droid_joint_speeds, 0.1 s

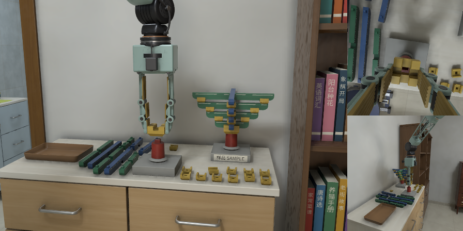R joints 30 41 90 0 48 -31, 764 -421 143, 1 0 -100, 1 -100 0, 51. Torso joints 221. Camera -260 -678 378, 96 19 -19, 20 -98 -1

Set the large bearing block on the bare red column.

[0.02, 0.00, 0.10, 0.07, -0.17, 0.01, 0.76, 0.000]
